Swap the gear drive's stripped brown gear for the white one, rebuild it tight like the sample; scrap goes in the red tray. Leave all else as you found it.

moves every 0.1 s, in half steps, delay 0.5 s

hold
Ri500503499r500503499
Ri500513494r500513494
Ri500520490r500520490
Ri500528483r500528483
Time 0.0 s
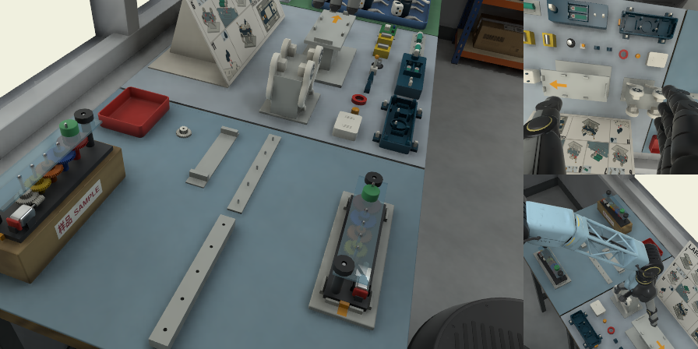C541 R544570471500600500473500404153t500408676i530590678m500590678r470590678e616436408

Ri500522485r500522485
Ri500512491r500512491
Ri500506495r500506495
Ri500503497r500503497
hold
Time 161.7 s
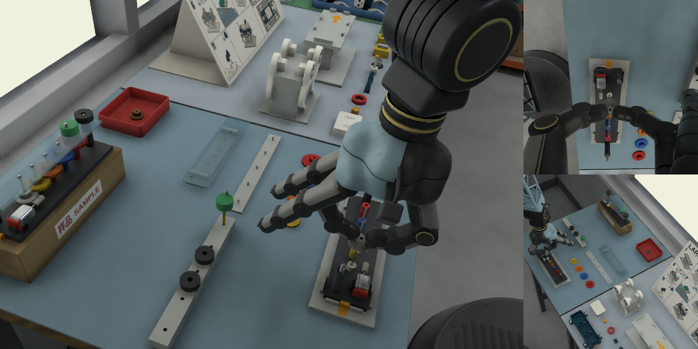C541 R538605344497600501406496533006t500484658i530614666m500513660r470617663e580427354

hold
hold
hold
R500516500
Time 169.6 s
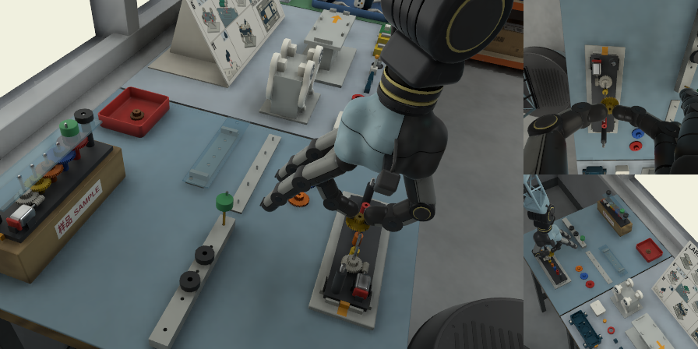C541 R539602350496600501406496533006t500483658i530611667m500512660r470611668e584426360

hold
R500506500e500506504
R500514500e500516504
R500516500e500518502
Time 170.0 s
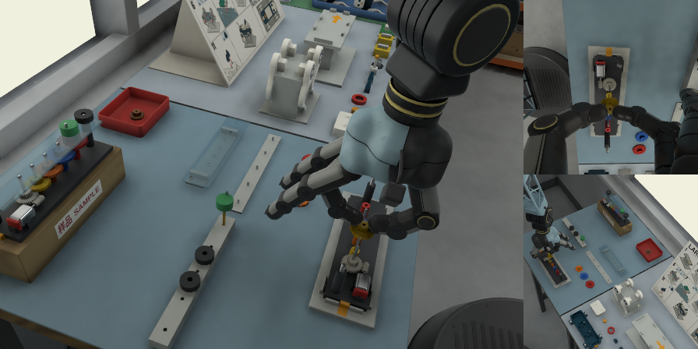C541 R540604349496600501406496533006t500483658i530611667m500512660r470611668e583427358

R500508500
hold
hold
hold
R500514500
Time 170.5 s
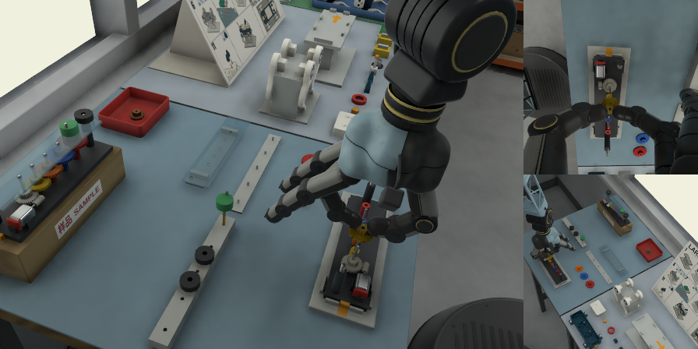C541 R540606349496600501406496533006t500483658i530611667m500512660r470611668e583428358

R500528500
R500536500
R500532500m500498499
R502520500t500501500m500499500
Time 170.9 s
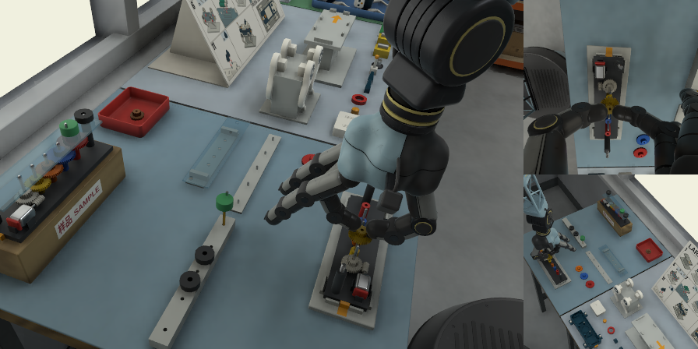C541 R540607349496600501406496533006t500483658i530611667m500512660r470611668e583429358

R500506500t500499500m500501500
hold
Rt500498500m500502500
Rt500496500i500505496m500505500r500506496
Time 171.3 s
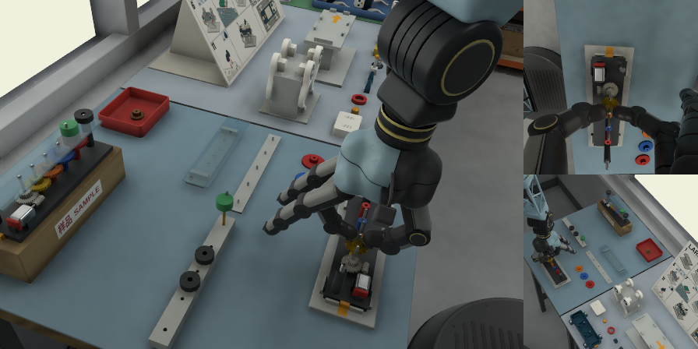C541 R540613349497600501406496533006t500483658i530611667m500512660r470611668e579433357

Rt500498500i500509493m500504500r500510493
Ri500510492r500511492
Ri500507495r500508493
Ri500505497
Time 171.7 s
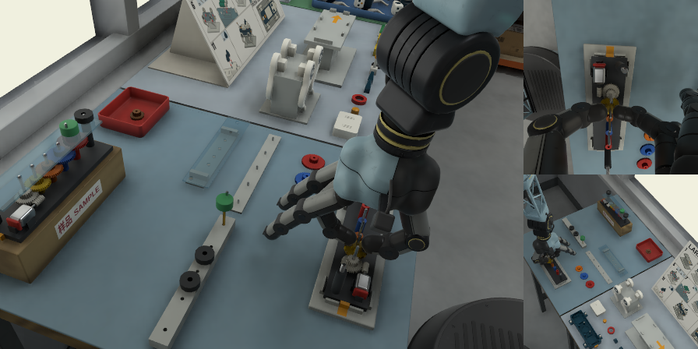C541 R540614349496600501406496533008t500482658i530611667m500513660r470611668e577435356

Ri500503498r500504496
hold
Ri500501499
hold
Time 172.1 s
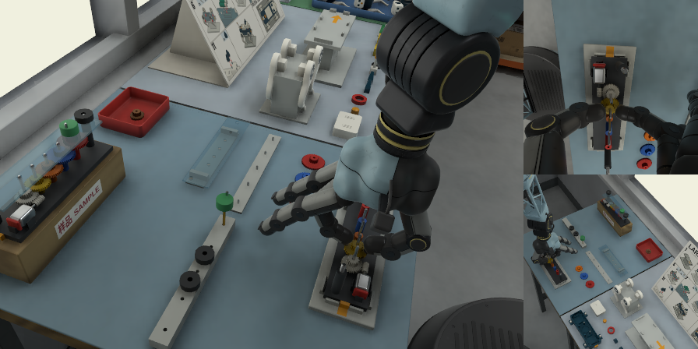C541 R540614349496600501406496533014t500480658i530620660m500517660r470621661e577435356

hold
R500478500
R500458502
R498452504
R495466511
R483480530
R471490553
R460496575
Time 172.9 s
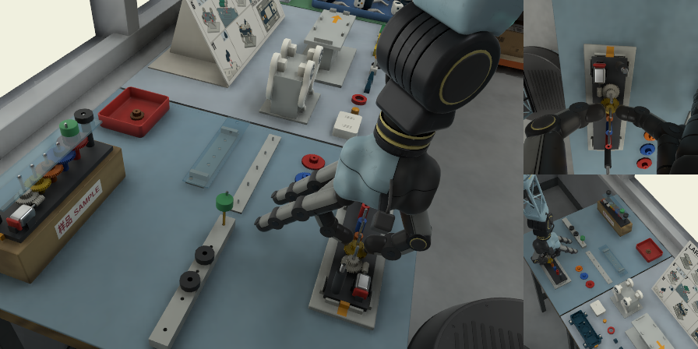C541 R540613349496600501406496533014t500480658i530624657m500517660r470620661e578433356

R453500585
R453500587
R458500583
R465502566
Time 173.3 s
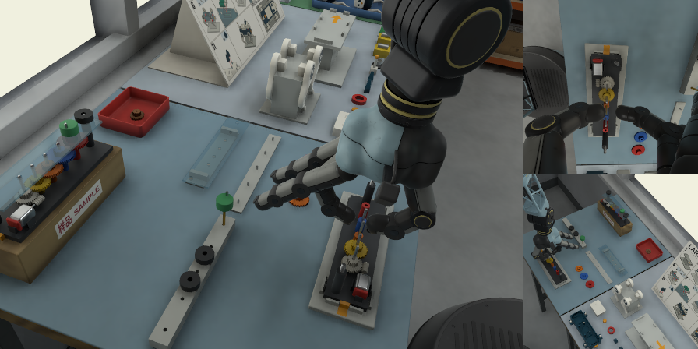C541 R539605352496600501406496533014t500480658i530625657m500517660r470620661e584428361

R475510547
R485522526
R495534511
R500542500
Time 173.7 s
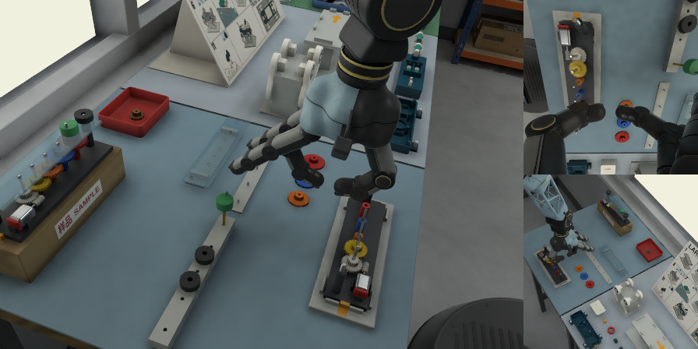C541 R529605368497600501406496533014t500480658i530625657m500517660r470620661e582431374

R500540500
R502524500
R500508500
hold
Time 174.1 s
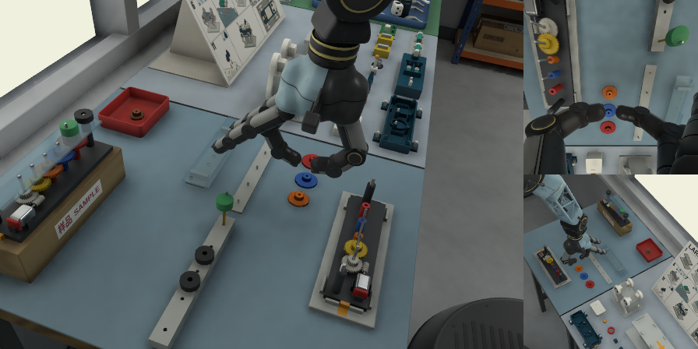C541 R524607379497600501406497533014t500480658i530625657m500517660r470620661e580435382

hold
R500514500
R502528500
R500536500
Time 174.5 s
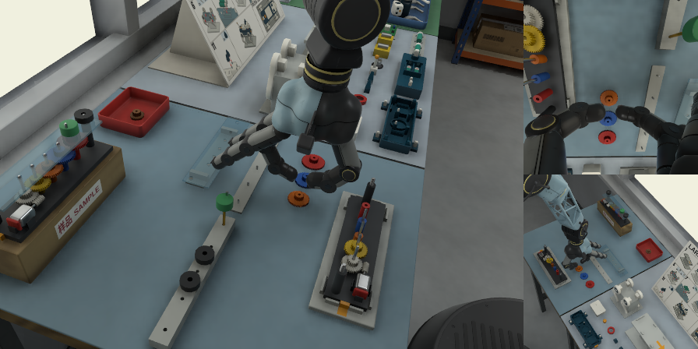C541 R523615379497600501406496533014t500480658i530625657m500517660r470620661e575440382

R498530500
R500518500
hold
hold
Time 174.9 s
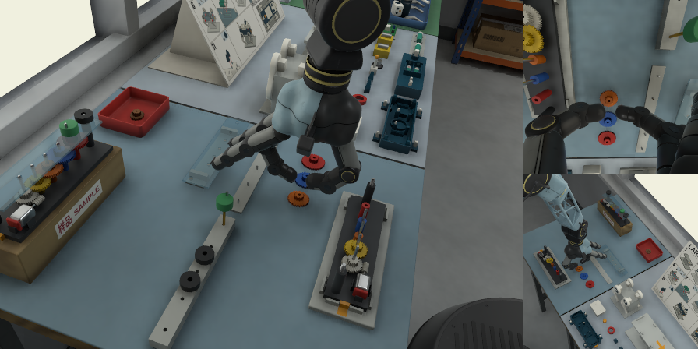C541 R523616379496600501406496533014t500480658i530625657m500517660r470620661e575441382

Rt500502500m500498500
Rt500505500m500495500
Rt500505500m500495500
Rt500505500m500495500
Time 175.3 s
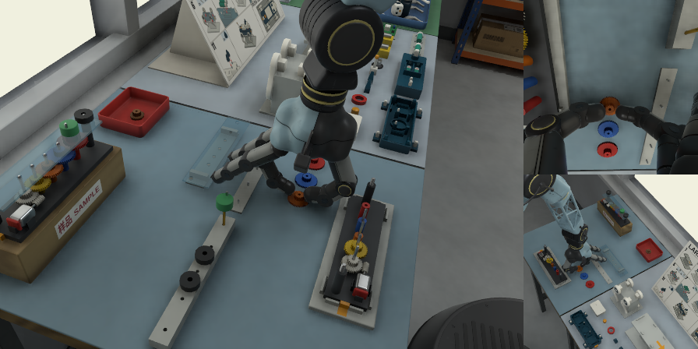C541 R524622379497600501406496533014t500480658i530625657m500517660r470620661e571446381

Rt500500499m500499499
Rt500500498i500496503m500496497r500502498
R500498500i500493506r500499500
R500476500t500502499i500493506m500496499r500499501
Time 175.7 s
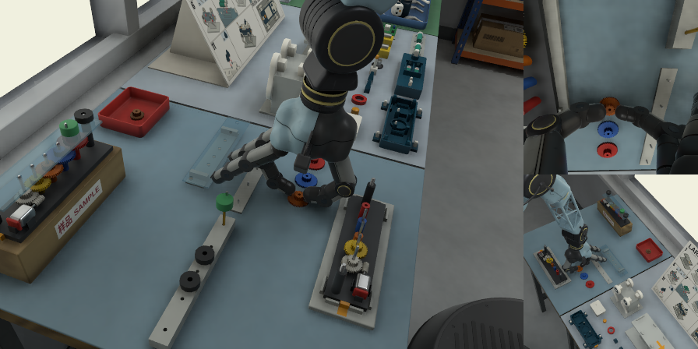C541 R523622379496600501406496533011t500482658i530625657m500516660r470620661e571446381

R502452498i500493506m500497499r500499500e531466505
R507430489i500494505r500501499e546450501
R516422478i500496503e553442490
R528430459i500499501r500495503e550444475
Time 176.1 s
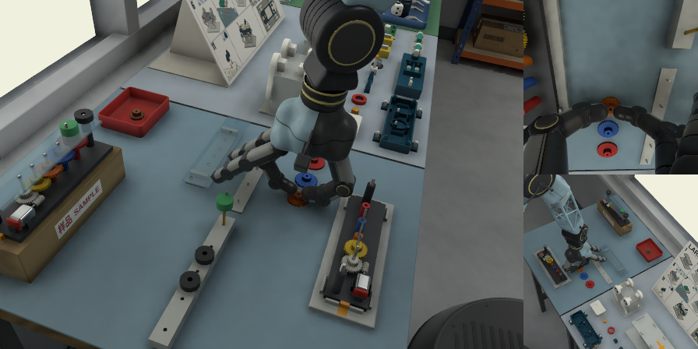C541 R523622379496600501406496533007t500484658i530624658m500513660r470620661e571445381

R538446440e542452461
R545468429e531464450
R547484427i500502498r500498502e521474450
R538500442
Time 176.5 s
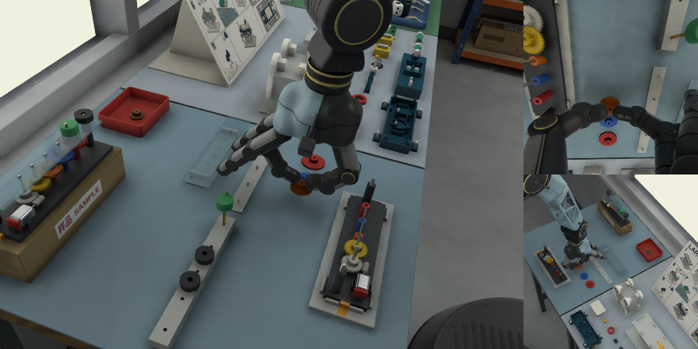C541 R524613378496600501406496533006t500483658i530615665m500513660r470616664e576439381

R526508461
R512508481
R503502494
Rr500501499
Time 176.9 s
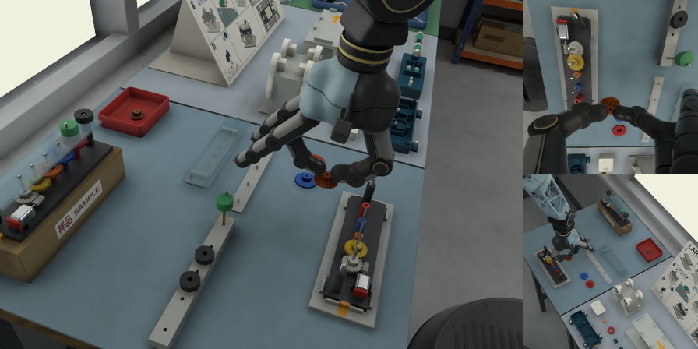C541 R531601367496600501406495533006t500483658i530615666m500513660r470612667e586428373

hold
R504500498
R515502488r500499500
R526504479
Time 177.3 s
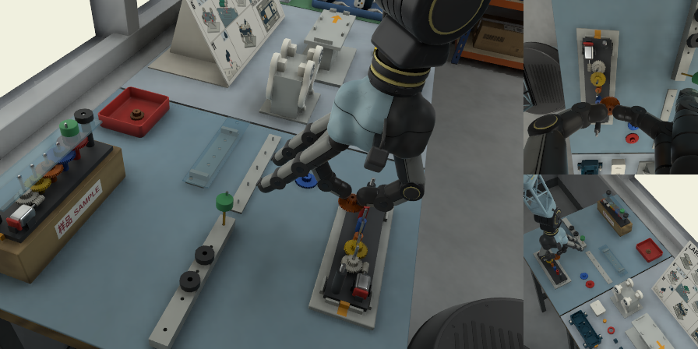C541 R537602358496600501406496533006t500483658i530612668m500513660r470611668e587427366

R524510481
R515516490
R504514498
hold
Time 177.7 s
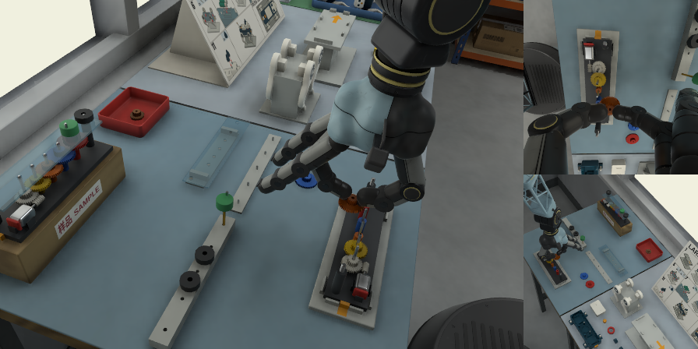C541 R538602358496600501406496533006t500483658i530612668m500513660r470612667e587427366

hold
R502498500
hold
hold
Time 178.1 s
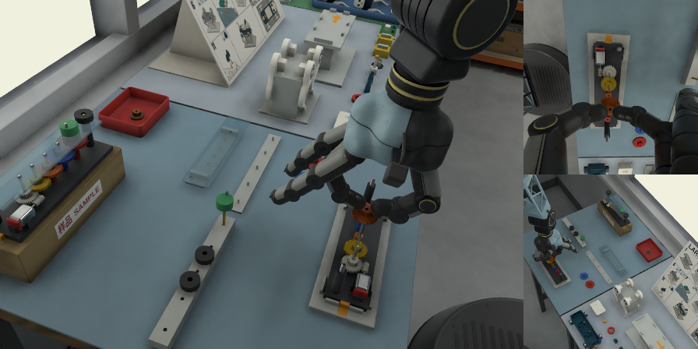C541 R542604355496600501406496533006t500483658i530612668m500513660r470610668e586427363

R500504500
R500512500e498512500
R500518500e500518500
R500514500e502516500
Re502506500
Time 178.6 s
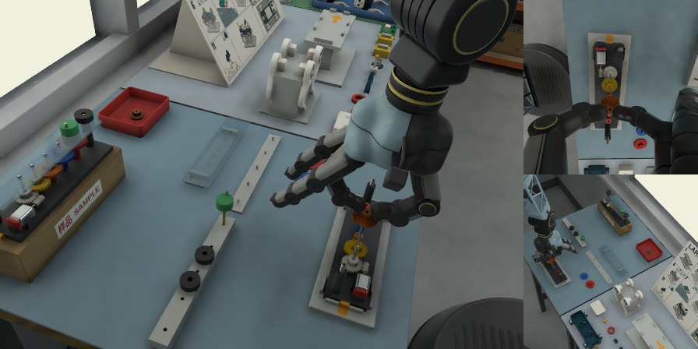C541 R542604354496600501406496533006t500483658i530612668m500513660r470610668e586427363

hold
hold
R500502500
R500512502
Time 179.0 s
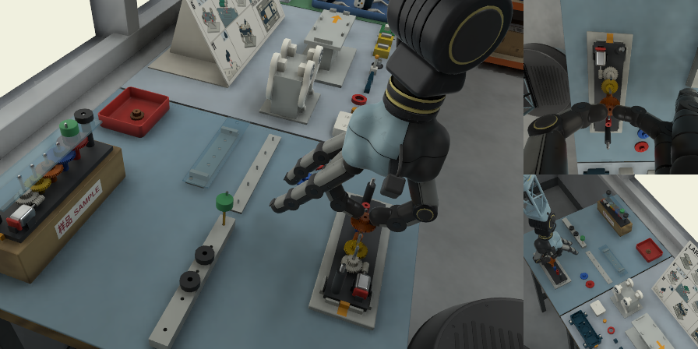C541 R542607354496600501406496533006t500483658i530612668m500513660r470610668e585429362

R502522502
R500528502
R500524500t500502499i500504497m500498499
R500516500t500501500i500501499m500499500
Rt500499500i500501500m500501500
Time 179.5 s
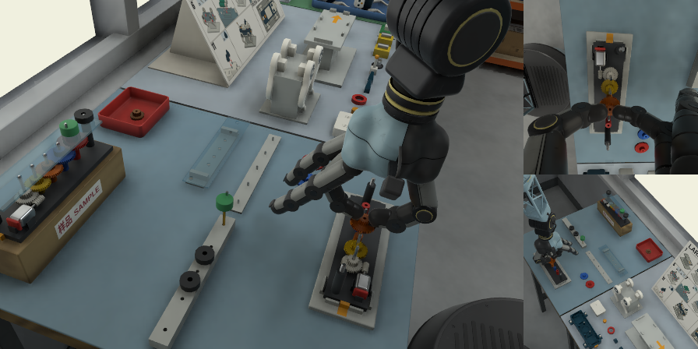C541 R542607354496600501406496533006t500483658i530612668m500513660r470610668e586430362

hold
Rt500498500m500502500
Rt500496500i500506496m500504500r500505497
Rt500498500i500509493m500504500r500510493
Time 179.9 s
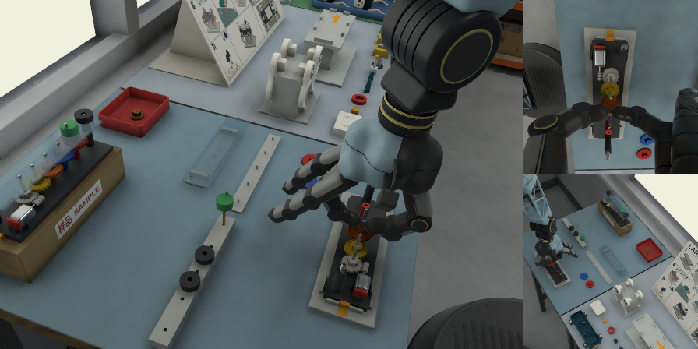C541 R542612355496600501406496533006t500483658i530612668m500513660r470610668e582434361

Ri500510492r500511492
Ri500508494r500509493
Ri500505496
Rr500503497
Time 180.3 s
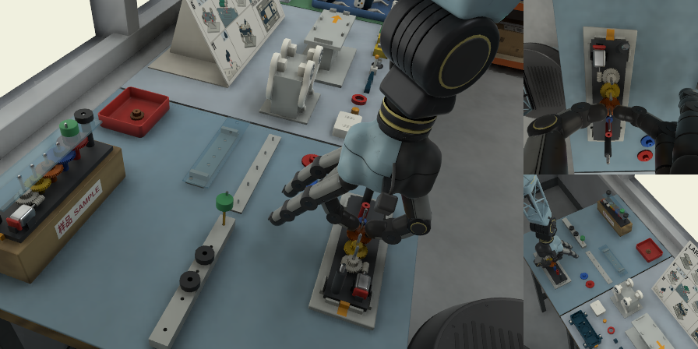C541 R542613355496600501406496533008t500482658i530612668m500514660r470610668e581434361

Ri500501499
Ri500501499
Rr500501499
hold
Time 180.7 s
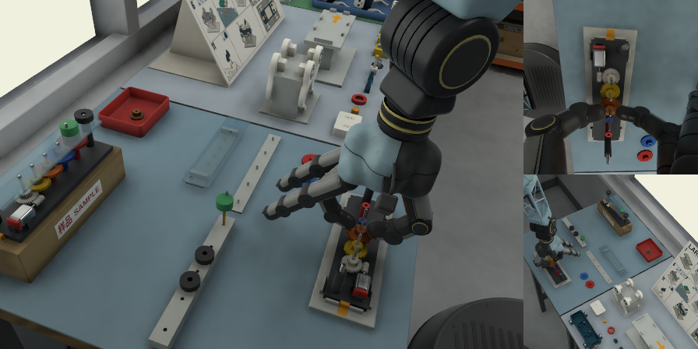C541 R542613355496600501406496533014t500480658i530622660m500517660r470621660e581434361

R500496500
R500478500
R500460502
R499460508
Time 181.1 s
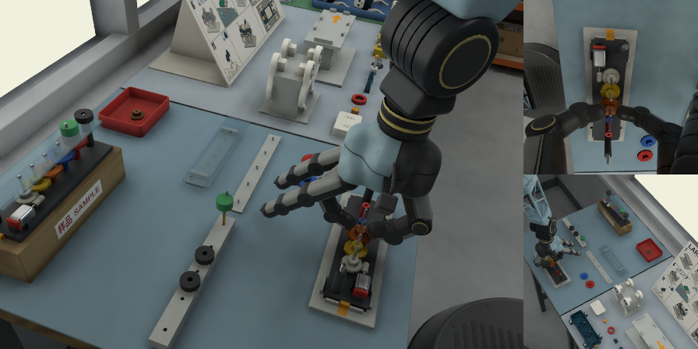C541 R542613355496600501406496533014t500480658i530624657m500517660r470624657e581434361

R494472519
R483486544
R473492569
R465496588
R462500597
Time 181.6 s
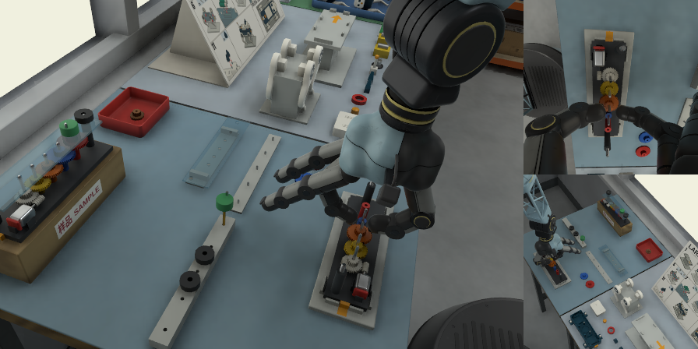C541 R542609355496600501406496533014t500480658i530624657m500517660r470624657e584431362

R462500597
R465500590
R472502573e498518555
R478510555e494518541
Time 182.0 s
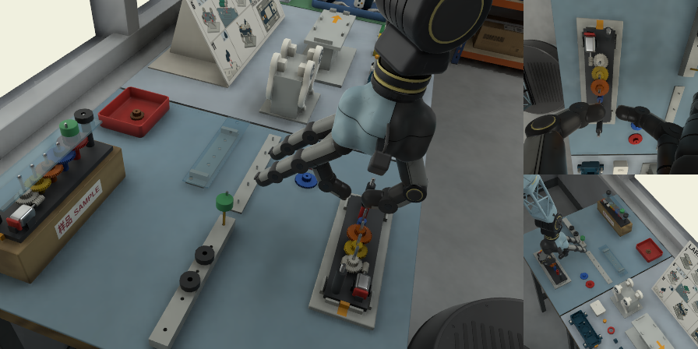C541 R539605363496600501406496533014t500480658i530624657m500517660r470624657e587429370

R487522532e486520522
R495534513e477524507
R500542502e472526497
R500540500e471526495
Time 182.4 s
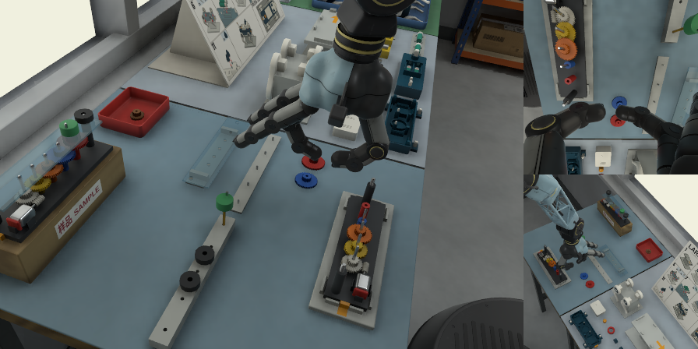C541 R531605383497600501406496533014t500480658i530624657m500517660r470624657e587433384

R500526498e481516496
Re494504497
hold
hold
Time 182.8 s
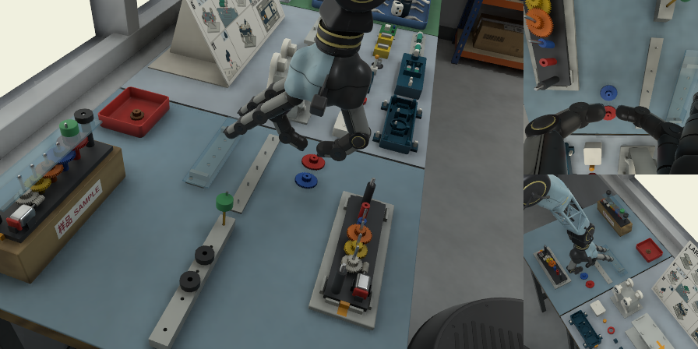C541 R527609391497600501406497533014t500480658i530624657m500518660r470624657e584437391

R500514500
R502530500
R502536500
R500530500
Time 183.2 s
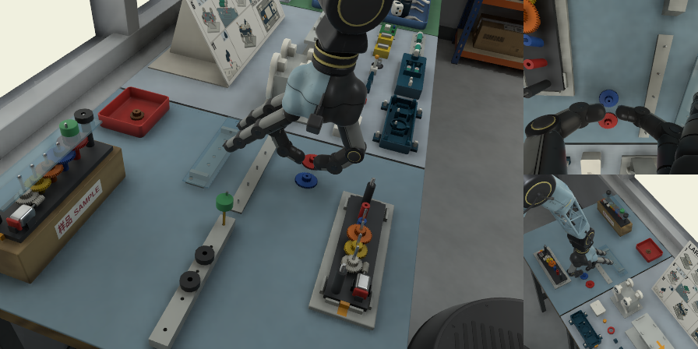C541 R527615391496600501406496533014t500480658i530624657m500518660r470624657e580441390

R500516500
hold
hold
Rt500502500m500498500
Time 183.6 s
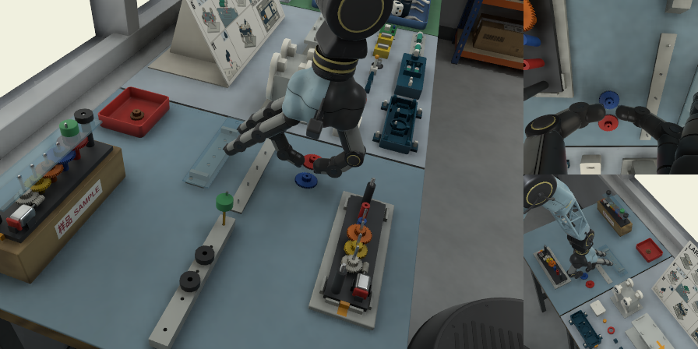C541 R528618391496600501406496533014t500480658i530624657m500518660r470624657e578443390

Rt500505500m500495500
R500500500m500495500
Rt500505500m500495500
Rt500504500m500495500
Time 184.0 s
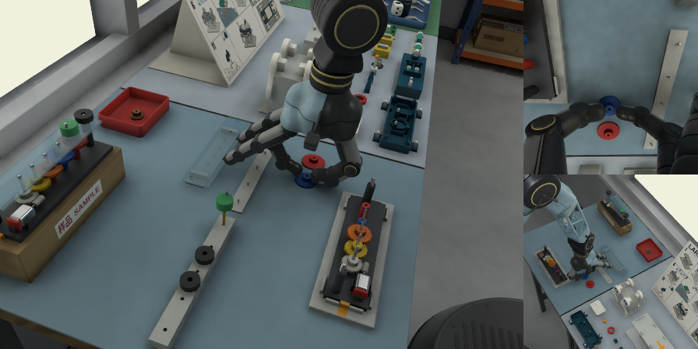C541 R528622391496600501406496533014t500480658i530624657m500518660r470624657e576446390

Rt500500499i500499501m500497499r500499501
R500498500t500500498i500496504m500497497r500496504
R500476500i500494505m500497497r500494505
R502450498t500503498m500496498r500492506
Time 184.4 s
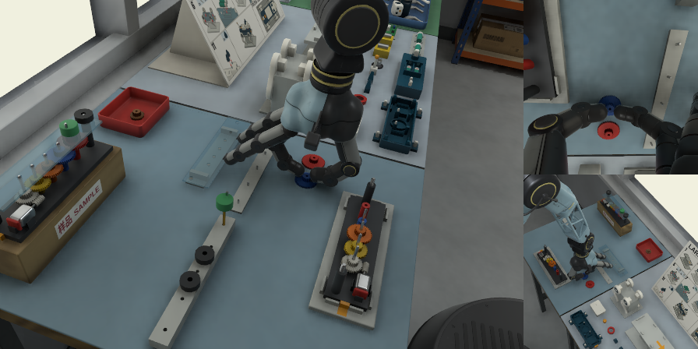C541 R528622391496600501406496533007t500484658i530624657m500514660r470624657e576446390

R506428485i500497502r500492506
R513422468r500494505
R524432445
R534448424i500503497r500496503
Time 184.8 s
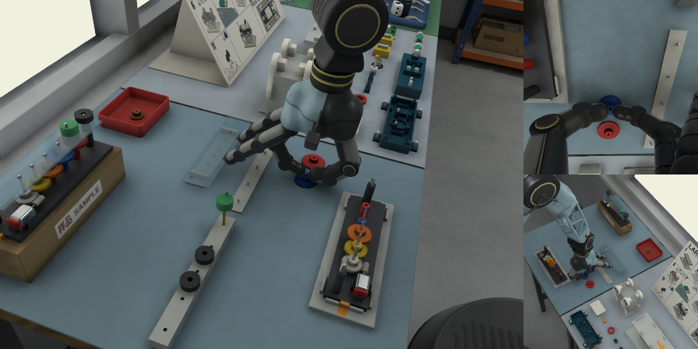C541 R528621391496600501406496533006t500484659i530624658m500513661r470623658e576445390

R539470411e526464445
R537486412r500499500e514476446
R531500430r500499500e503488455
R521506452e497498468
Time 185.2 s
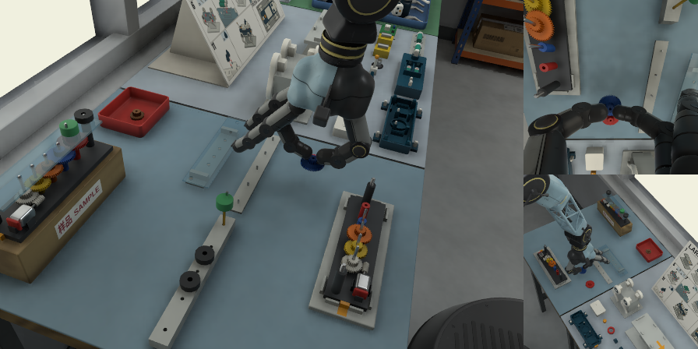C541 R529608388496600501406496533006t500484658i530613666m500513660r470614665e585436387

R509508475e494502485
Re498502496
R502500500
hold
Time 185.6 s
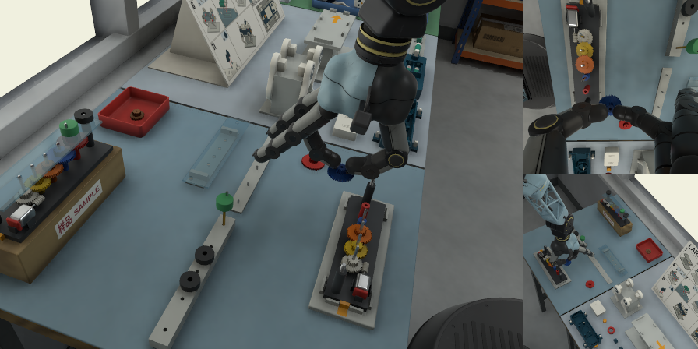C541 R537601371496600501406495533006t500484658i530611668m500513660r470611668e591427376

hold
hold
R515502490
R530504481
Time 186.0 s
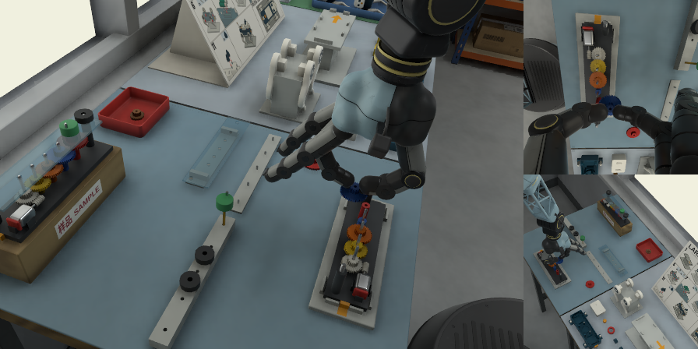C541 R539602364496600501406496533006t500484658i530611668m500513661r470610668e590427371

R526510481
R513516489
R504514498
hold
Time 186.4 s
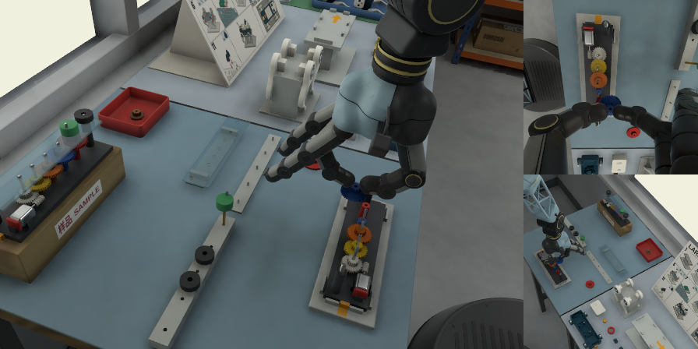C541 R540602364496600501406496533006t500484658i530611668m500513661r470610668e590427371

hold
hold
hold
R500508500
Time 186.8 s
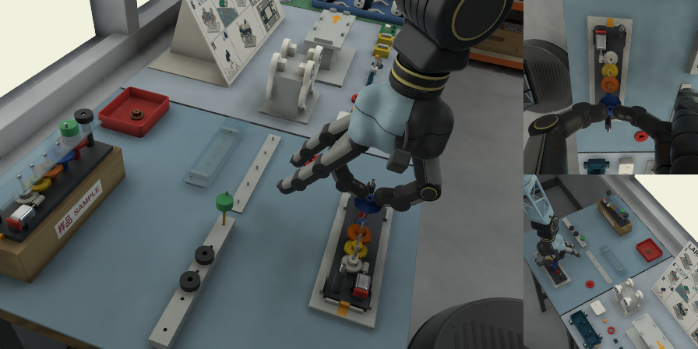C541 R544604361496600501406496533006t500484658i530611668m500513661r470610668e590427367

R500516500e498516502
R500518500e502518502
Re506510501
hold
hold
